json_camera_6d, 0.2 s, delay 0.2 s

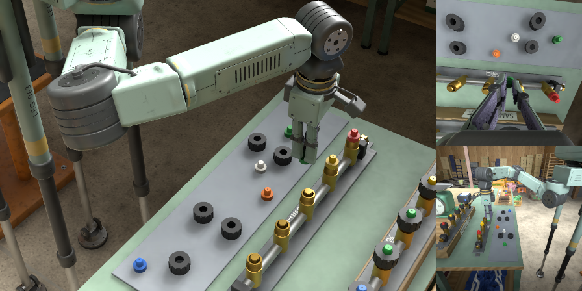R 155 5 1142, 0 72 70, 51 -60 62, 10. Camera 916, 0 -72 -69
{"arm": {"position": [0.155, 0.005, 1.142], "rotation": [-0.861, -0.353, 0.367, 0.509, -0.599, 0.618], "gripper": 0.010}}

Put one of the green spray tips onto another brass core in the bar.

{"arm": {"position": [0.155, 0.048, 1.095], "rotation": [-0.861, -0.350, 0.370, 0.509, -0.594, 0.622], "gripper": 0.008}}
